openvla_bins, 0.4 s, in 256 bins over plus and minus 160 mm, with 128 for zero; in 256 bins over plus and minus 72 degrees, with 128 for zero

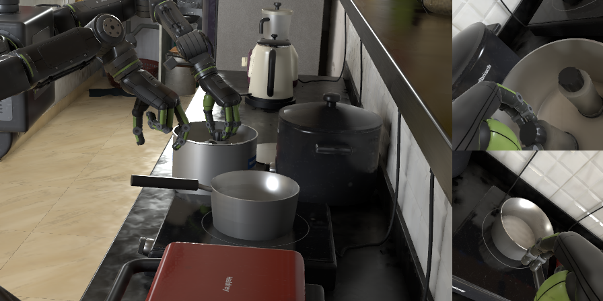R -127 -20 1433, -4 95 30, 98 9 -17, 56, tips 15 11 124, 24 83 126, 7 82 126, -10 40 66, -22 39 60. L -16 -44 1833, -3 95 31, -79 -21 57, 23, tips 15 -27 124, 23 -66 125, 6 -65 126, -10 -42 57, -22 -42 51. Base. Camera 635, 4 -95 -30

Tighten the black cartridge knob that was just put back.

128 128 128 128 128 128 150 128 128 128 128 128 128 128 128 128 128 128 128 128 128 128 128 128 127 126 177 144 21 128 127 128 128 128 128 128 129 127 127 127 127 128 128 128 128 128 128
